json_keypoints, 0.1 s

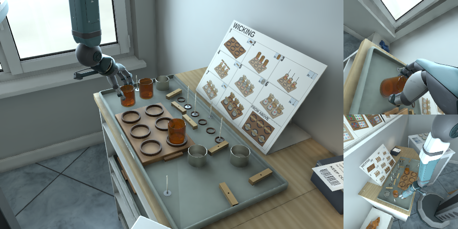R 383 351 59, 33 -8 -94, 32 95 4, 51, tips 15 13 124, 21 79 125, 4 79 126. Camera 426 -598 627, 11 81 -58, 99 -13 0
{"arm": {"points": [342.6, 360.8, 172.0, 371.4, 317.8, 58.0, 394.1, 385.2, 60.6], "thumb": [15.1, 13.0, 124.4], "index": [21.3, 79.2, 125.4], "middle": [3.9, 79.2, 125.5]}}

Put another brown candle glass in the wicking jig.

{"arm": {"points": [342.6, 360.8, 172.1, 374.1, 325.8, 58.4, 391.4, 377.1, 60.3], "thumb": [15.1, 20.5, 123.6], "index": [21.3, 73.6, 124.5], "middle": [3.8, 76.1, 124.8]}}
